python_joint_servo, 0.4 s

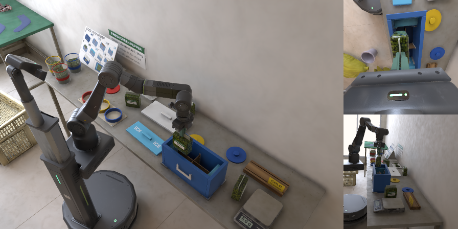R joints 73 40 53 0 87 -146, 177 -591 1128, 0 0 -100, 96 -29 0, 3. Torso joints 481. Base. Camera -731 -976 2261, 63 31 -71, 44 -90 0
arm.servo_j([1.268, 0.701, 0.922, 0.004, 1.518, -2.547])
arm.gripper.move(0.003)
torso.move(0.481)
base.move(0.000, 0.000, 0.000)

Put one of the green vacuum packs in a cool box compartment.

arm.servo_j([1.262, 0.710, 0.963, -0.005, 1.467, -2.541])
arm.gripper.move(0.000)
